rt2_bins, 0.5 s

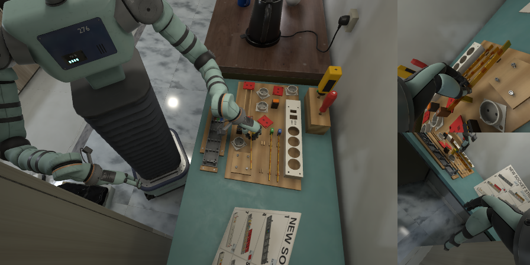R 439 -50 109, 0 0 -100, 47 88 0, 81, tips 13 -10 103, 18 89 104, 3 90 105. L 447 437 78, 4 7 -100, -55 -83 -8, 0, tips 13 -34 104, 17 -45 105, 3 -45 105. Base. Camera 769 163 819, -50 12 -86, 38 92 -9

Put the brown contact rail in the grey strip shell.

0 128 128 128 128 128 128 0 128 128 128 128 128 128 128 128 128 66 65 128 131 132 127 255 128 128 128 128 128 128 128 128 128 128 128 128
